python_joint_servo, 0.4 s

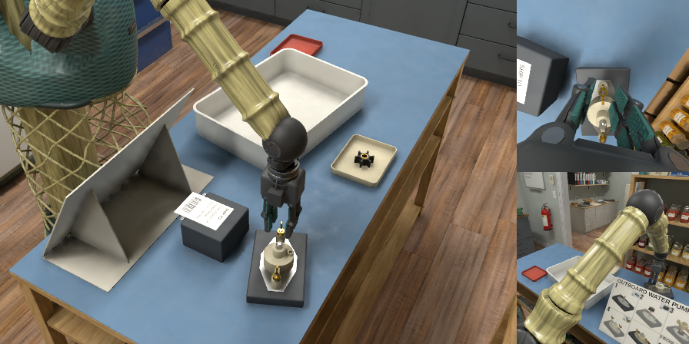R joints 139 28 -19 85 -9 -48 -103, 730 -648 99, 0 1 -100, 97 -25 0, 34. Torso joints 579. Base. Camera 799 -1484 989, -11 74 -67, 99 14 0
arm.servo_j([2.429, 0.485, -0.337, 1.486, -0.148, -0.832, -1.794])
arm.gripper.move(0.034)
torso.move(0.579)
base.move(0.000, 0.000, 0.000)

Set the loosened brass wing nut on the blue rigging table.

arm.servo_j([2.362, 0.332, -0.503, 1.479, 0.187, -0.856, -1.113])
